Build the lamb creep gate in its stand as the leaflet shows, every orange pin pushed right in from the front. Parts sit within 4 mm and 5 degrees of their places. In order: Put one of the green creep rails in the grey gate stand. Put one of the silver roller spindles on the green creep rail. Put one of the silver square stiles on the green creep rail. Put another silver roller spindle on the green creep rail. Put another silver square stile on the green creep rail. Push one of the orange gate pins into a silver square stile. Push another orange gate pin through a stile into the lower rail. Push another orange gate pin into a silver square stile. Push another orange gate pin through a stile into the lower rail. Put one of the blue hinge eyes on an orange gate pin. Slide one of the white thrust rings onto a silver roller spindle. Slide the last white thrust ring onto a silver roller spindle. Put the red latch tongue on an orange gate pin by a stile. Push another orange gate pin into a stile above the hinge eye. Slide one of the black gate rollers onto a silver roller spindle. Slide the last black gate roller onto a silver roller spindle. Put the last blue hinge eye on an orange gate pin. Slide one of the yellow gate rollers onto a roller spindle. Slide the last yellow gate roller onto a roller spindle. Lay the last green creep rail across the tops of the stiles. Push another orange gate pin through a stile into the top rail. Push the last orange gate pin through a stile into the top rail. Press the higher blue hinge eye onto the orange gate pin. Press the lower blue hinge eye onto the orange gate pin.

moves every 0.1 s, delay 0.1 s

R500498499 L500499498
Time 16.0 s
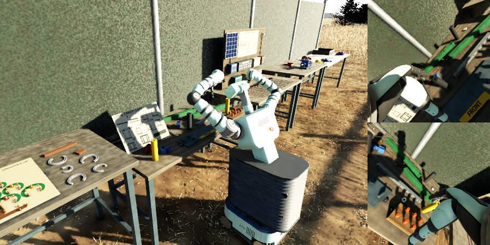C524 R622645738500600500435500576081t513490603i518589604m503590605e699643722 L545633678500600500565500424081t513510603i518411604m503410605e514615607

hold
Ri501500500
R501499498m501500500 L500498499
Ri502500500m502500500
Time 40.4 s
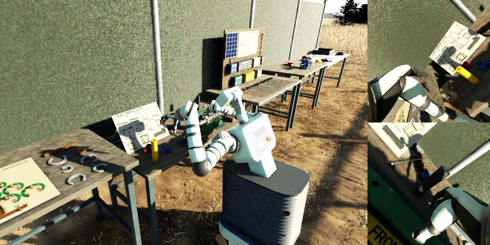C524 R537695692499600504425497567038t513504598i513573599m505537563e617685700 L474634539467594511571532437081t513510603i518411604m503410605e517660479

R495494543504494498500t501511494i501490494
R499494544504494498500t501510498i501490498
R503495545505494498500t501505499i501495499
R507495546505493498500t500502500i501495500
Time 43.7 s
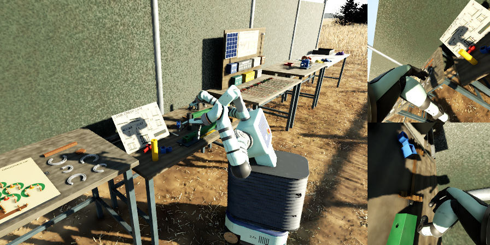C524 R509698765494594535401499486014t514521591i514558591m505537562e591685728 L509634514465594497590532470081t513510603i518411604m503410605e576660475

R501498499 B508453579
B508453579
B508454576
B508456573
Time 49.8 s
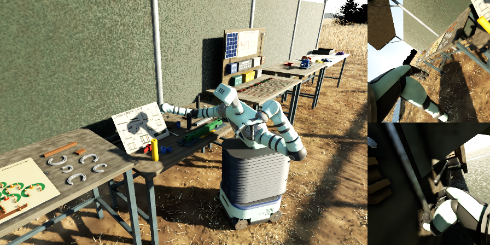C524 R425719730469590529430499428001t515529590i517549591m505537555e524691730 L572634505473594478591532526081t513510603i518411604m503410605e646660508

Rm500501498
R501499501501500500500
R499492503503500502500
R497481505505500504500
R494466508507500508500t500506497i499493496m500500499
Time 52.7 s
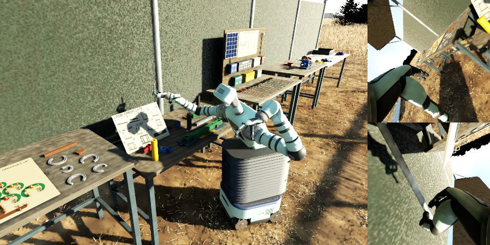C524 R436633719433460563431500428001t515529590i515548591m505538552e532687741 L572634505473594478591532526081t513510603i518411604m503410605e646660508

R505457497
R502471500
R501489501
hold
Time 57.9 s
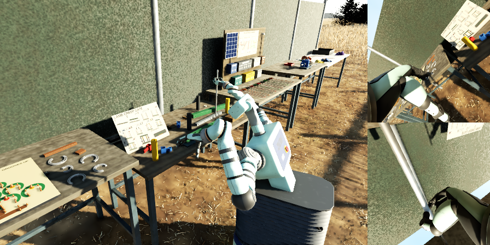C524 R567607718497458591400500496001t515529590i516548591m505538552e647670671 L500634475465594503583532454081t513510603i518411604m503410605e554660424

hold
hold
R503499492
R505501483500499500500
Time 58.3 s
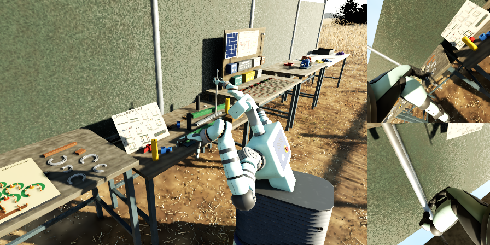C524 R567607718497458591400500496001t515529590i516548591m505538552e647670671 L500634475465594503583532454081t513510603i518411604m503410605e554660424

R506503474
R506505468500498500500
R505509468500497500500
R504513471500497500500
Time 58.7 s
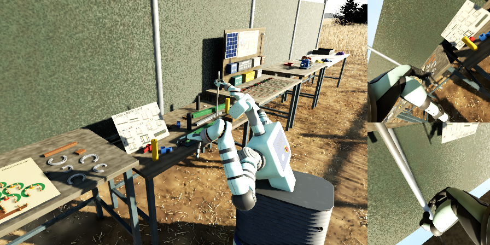C524 R569610706494458590400500493001t515529590i516548591m505538552e650674670 L500634475465594503583532454081t513510603i518411604m503410605e554660424

R502514478500497500500
R501511486
R501505493500499500500t500509497i501489493
hold
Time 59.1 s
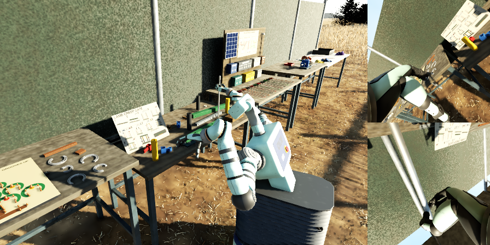C524 R569616697491458590401500490001t515529590i516548591m505538552e651679669 L500634475465594503583532454081t513510603i518411604m503410605e554660424

R502498499
hold
R501499500
R500508500t502510496
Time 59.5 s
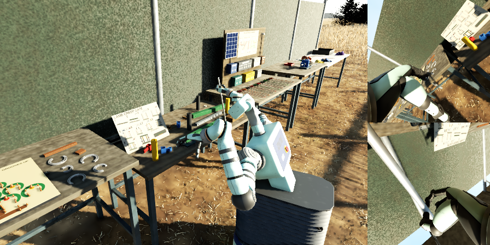C524 R569616697490458590401500489000t514529590i522546591m505538552e651679669 L500634475465594503583532454081t513510603i518411604m503410605e554660424

R500517501
R499520501
R498519502
R497515504
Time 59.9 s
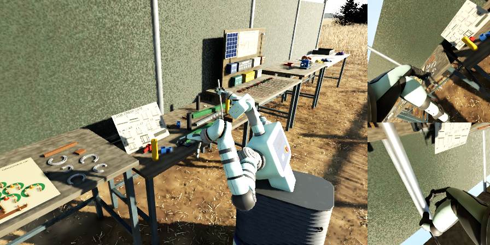C524 R568624698490458590401500489001t516529591i522546591m505538552e652687668 L500634475465594503583532454081t513510603i518411604m503410605e554660424

R495510505
R492504508
R489500510t502510495i496491493
R487498511498500498500
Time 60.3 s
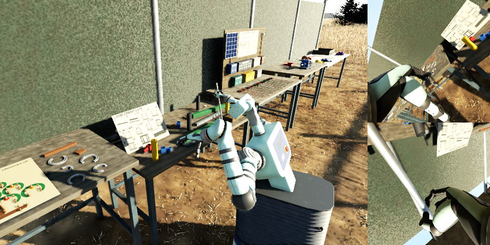C524 R565629701491458590401500490001t515529590i522546591m505538552e649689668 L500634475465594503583532454081t513510603i518411604m503410605e554660424

R486497513497500497500
R485497514496499496500i500490494
R484497515495499494500
R484497516494500494500
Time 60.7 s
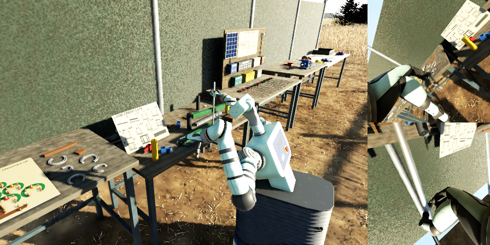C524 R558629708488463592401505489001t516529590i517547591m505538552e645682670 L500634475465594503583532454081t513510603i518411604m503410605e554660424

R484497515494500494500
R484497515494500494500
R484497515494500494500
R484497515494499494500
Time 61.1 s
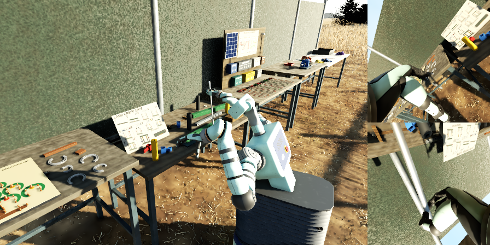C524 R550629716486473595401513489001t516529590i517547591m505538552e639675671 L500634475465594503583532454081t513510603i518411604m503410605e554660424

R484497515494499494500
R483497515495500494500
R483497515495500494500
R484497515494499495500
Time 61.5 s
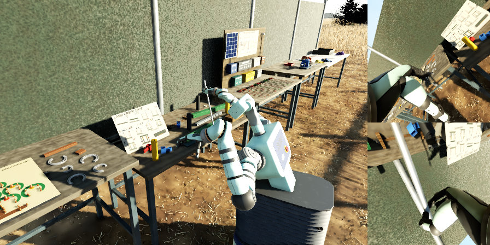C524 R542630723484482597403521488001t516529590i517547591m505538552e629670671 L500634475465594503583532454081t513510603i518411604m503410605e554660424

R485497514495499495500
R491497508497500497500
hold
R502498499500500500500
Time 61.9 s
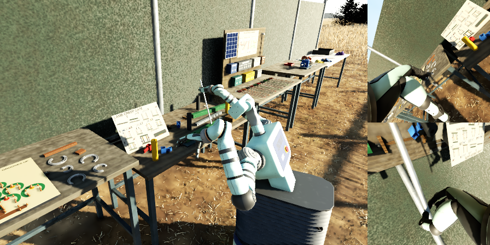C524 R537630728482490598404526486001t516529590i517547591m505538552e623667670 L500634475465594503583532454081t513510603i518411604m503410605e554660424

R502498499
R502498500
R505499504
R508499508
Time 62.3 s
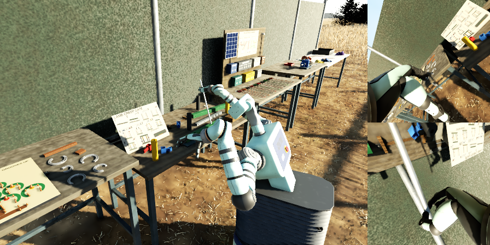C524 R537630729482490598405526485001t516529590i517547591m505538552e624667670 L500634475465594503583532454081t513510603i518411604m503410605e554660424

R509500510
R506500508
R501499501501500501500
R497499494502500502500
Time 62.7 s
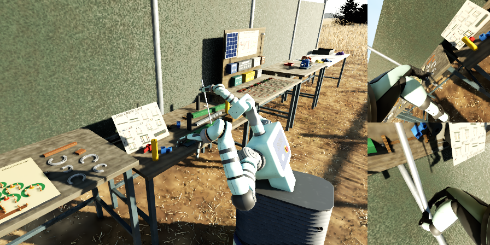C524 R540630733482490598404526486001t517529590i517547591m505538552e625667671 L500634475465594503583532454081t513510603i518411604m503410605e554660424

R501497487503500503500
R508494482505500505500
R513492480506500507500
R514492480506500507500
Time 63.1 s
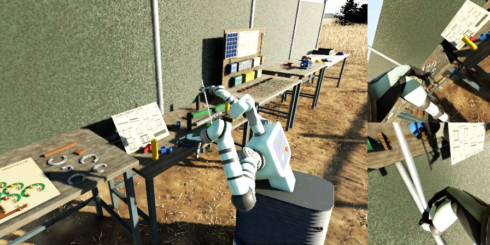C524 R541629727483482597403521487001t516529590i517548591m505538552e629670671 L500634475465594503583532454081t513510603i518411604m503410605e554660424

R515495481506500506500e512515500
R516497483506500506500e514516500
R518498484506500507500
R518499484506500507500
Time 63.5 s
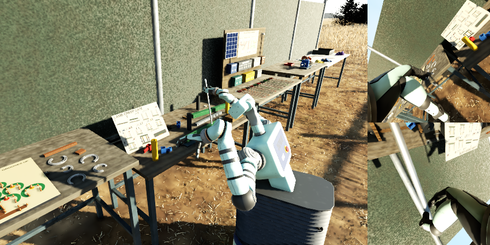C524 R547626718485472595401512488001t515529590i517548591m505538552e637675671 L500634474465594503583532454081t513510603i518411604m503410605e554660424

R518501485506500506500
R518503485506500506500
R518503485505501506500
R517503485505501506500
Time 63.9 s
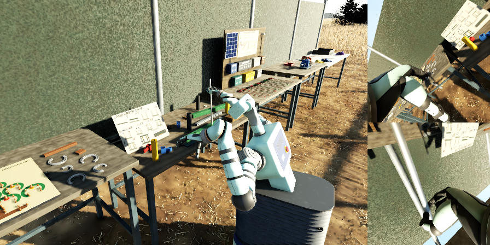C524 R555625711488462592401504489001t515529590i517547591m505538552e643681670 L500634474465594503583532454081t513510603i518411604m503410605e554660425

R511503491
R504503498501500501500
hold
hold
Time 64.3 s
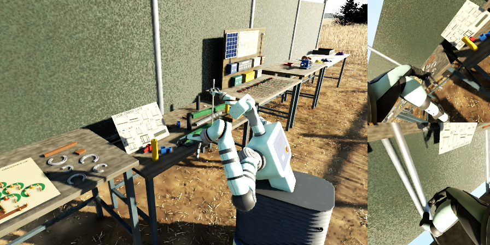C524 R558626707490458590401500489001t515529590i517547591m505538552e645684669 L500634474465594503583532454081t513510603i518411604m503410605e554660425

R500497501
R501492501t504511495i501491494
R503486499
R507479495
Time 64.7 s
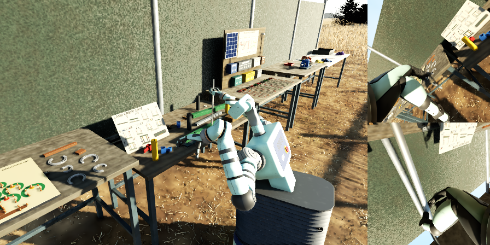C524 R558624708490458590401501489001t517529590i519547591m505538552e645682670 L500634475465594503583532454081t513510603i518411604m503410605e554660425

R513479489t501510495i498490493
R517483484
R518486483
R518487484i501491495
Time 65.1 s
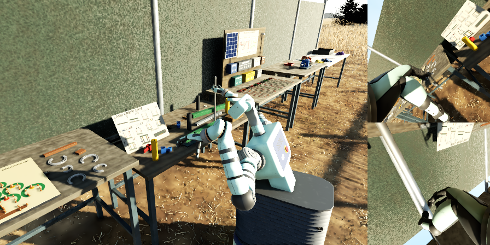C524 R564617702490458590401500489001t517529590i516547590m505538552e649677670 L500634475465594503583532454081t513510603i518411604m503410605e554660425

R515492487i501492496
R511498491
R507503495i498490494
R503505498500500501500i500491495
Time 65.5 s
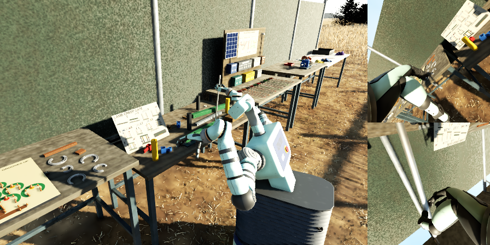C524 R569615697490458590401501489001t517529590i516548591m505538552e652678669 L500634475465594503583532454081t513510603i518411604m503410605e554660425

R501502500
hold
hold
hold
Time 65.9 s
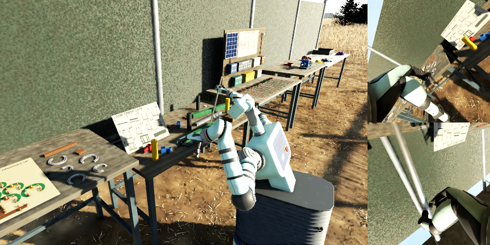C524 R569617697490458590401500489001t519529590i515548591m505538552e651679669 L500634475465594503583532454081t513510603i518411604m503410605e554660425

R501508500
R500519500
R500522500
R499521501500501500500
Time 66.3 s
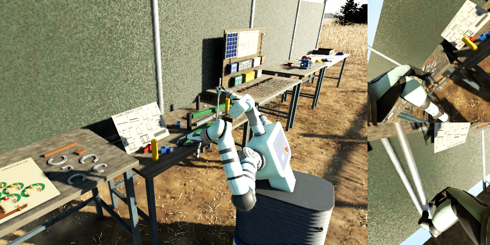C524 R569623697490458590401500489001t518529590i515548591m505538552e652685668 L500634475465594503583532454081t513510603i518411604m503410605e554660425

R498518502t499510496
R497514504
R494508506
R491503509
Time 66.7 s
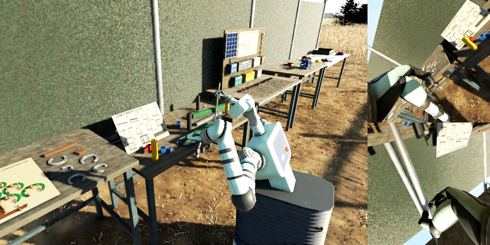C524 R567631699491458590401500490001t517529590i515548591m505538552e652691667 L500634475465594503583532454081t513510603i518411604m503410605e554660425

R488500511499500499500
R487498512498500498500
R486497513497500496500
R484497515495499495500
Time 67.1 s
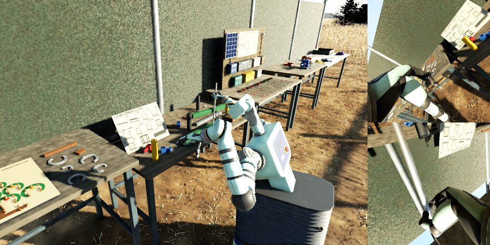C524 R561632705490460591401502490001t517529590i515548591m505538552e648687668 L500634475465594503583532454081t513510603i518411604m503410605e554660425

R484497515494499494500
R484497515494500493500
R483497516494500494500
R483497516494500494500
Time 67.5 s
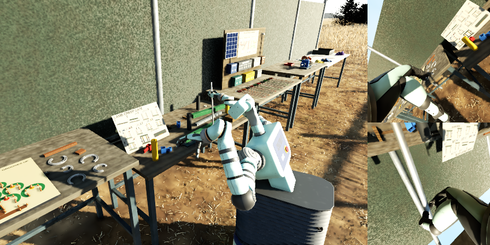C524 R553632712487469594401510489001t517529590i515548591m505538552e642679670 L500634475465594503583532454081t513510603i518411604m503410605e554660424

R484497516494500494500
R484497515494499494500
R483497515494499493500
R483497516494500493500
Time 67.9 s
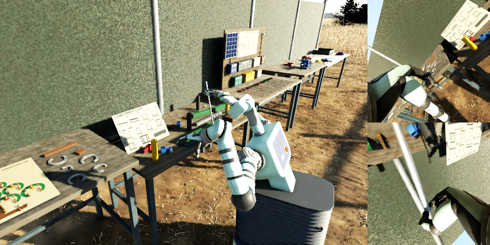C524 R545633720484479597402519488001t516529590i516548591m505538552e634673671 L500634475465594503583532454081t513510603i518411604m503410605e554660425

R483497516494500494500
R484497514494499495500
R491497507496499497500
hold
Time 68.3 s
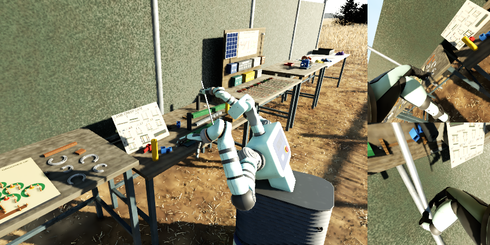C524 R538633727483489598404526486001t516529590i516548591m505538552e625668671 L500634475465594503583532454081t513510603i518411604m503410605e554660424

R501498499500500500500
hold
R502498500t499509496i502490494
R505498505
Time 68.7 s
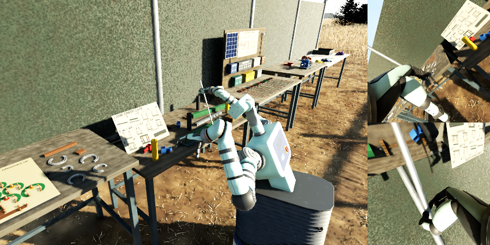C524 R538632727483490598405526486001t516529590i515548591m505538552e625668671 L500634475465594503583532454081t513510603i518411604m503410605e554660424

R508498509
R508497510
R505497510
R501497508
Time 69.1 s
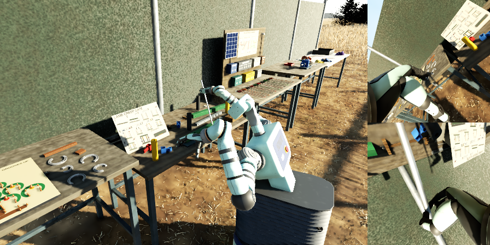C524 R540632731482490598405526486001t516529590i516548591m505538552e627668671 L500634475465594503583532454081t513510603i518411604m503410605e554660424

R496498505
R495498503
R496498501
R498498497501500500500
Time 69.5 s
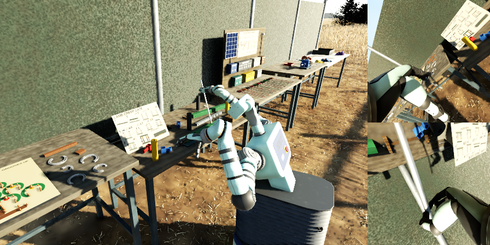C524 R538633734483490598405526486001t516529590i516548591m505538552e624667671 L500634475465594503583532454081t513510603i518411604m503410605e554660424

R500498491502500502500
R505496485503500504500
R511494482504500505500
R513493480505500505500
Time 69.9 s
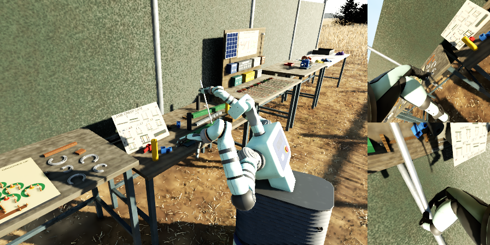C524 R539632730483486597404523487001t516529590i516548591m505538552e628670671 L500634475465594503583532454081t513510603i518411604m503410605e554660424

R514493479506500506500
R515493480506500506500
R517494482506500506500
R519495483506500507500e514516499
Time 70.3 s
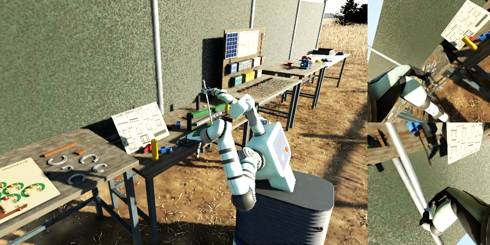C524 R545630721484476596402516488001t515529590i516548591m505538552e636674671 L500634475465594503583532454081t513510603i518411604m503410605e554660424

R519496483506500507500
R519497483506501507500
R519498483506501507500
R519499483507500507500
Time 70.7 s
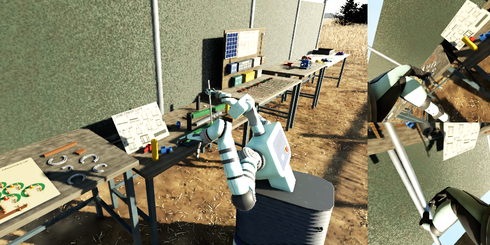C524 R552629713487465593401507489001t515529590i516548591m505538552e642681670 L500634475465594503583532454081t513510603i518411604m503410605e554660425

R519500485506500507500
R512499491504501504500
R505498497
hold
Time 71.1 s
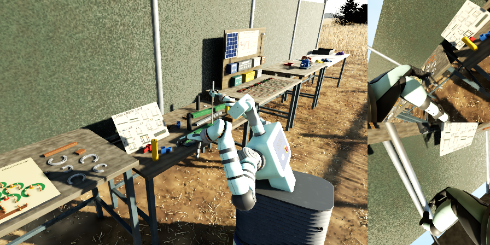C524 R558629708490458590401501490001t515529590i516548591m505538552e646686669 L500634475465594503583532454081t513510603i518411604m503410605e554660424

hold
R501502499
R501507499
R501510499
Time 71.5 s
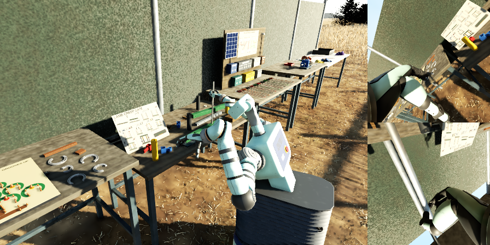C524 R558631708491457590401501490001t515529590i516548591m505538552e646688668 L500634475465594503583532454081t513510603i518411604m503410605e554660424

R501509499
R502504500
hold
hold
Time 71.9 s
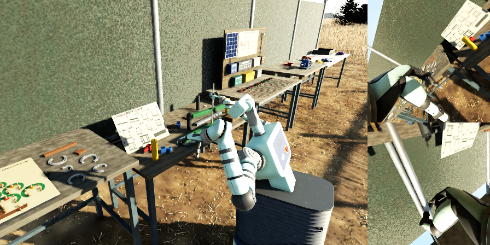C524 R558634707491457590401500490001t515530590i516548591m505538552e646690668 L500634474465594503583532454081t513510603i518411604m503410605e554660424

hold
hold
hold
Li501500500m501500500
Li502500500
Lm502500500
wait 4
R501500499t500507497i501492495 Lt500498501i500505501m500503500
Rt500502499i500497498 Lt500492501i500511501m500508500
